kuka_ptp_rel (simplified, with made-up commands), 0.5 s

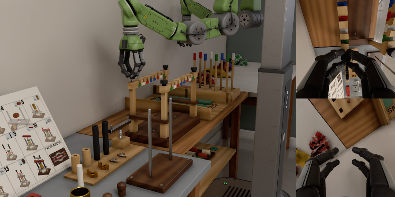R joints 21 -6 80 40 119 152 41, 504 -347 1037, 1 3 -100, 56 83 3, 33, tips 18 -25 146, 18 25 147, -18 24 146, -18 -25 147. L joints 59 2 67 50 106 164 42, 318 593 1034, 0 0 -100, -100 8 0, 2, tips 18 9 147, 18 -9 146, -18 -8 146, -18 9 146. Torso joints 786. Base. Camera -407 1739 1301, 48 -84 -26, -87 -49 -2

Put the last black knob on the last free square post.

R: PTP_REL {A1 -0.03, A2 -0.02, A3 -0.58, A4 0.45, A5 0.31, A6 -0.38, A7 0.34}
R: GRIP(32.9)
L: PTP_REL {A1 -0.04, A2 -0.95, A3 1.03, A4 -2.45, A5 6.91, A6 -7.29, A7 -7.40}
L: GRIP(3.2)
L: SET_thumb({thumb_x -0.7, thumb_y 1.4, thumb_z 0.3})
L: SET_index({index_x 0.0, index_y -1.5, index_z 0.1})
L: SET_middle({middle_x 0.0, middle_y -2.3, middle_z 0.2})
L: SET_ring({ring_x 0.0, ring_y 1.9, ring_z 0.2})
SET_torso({t1 2.6})
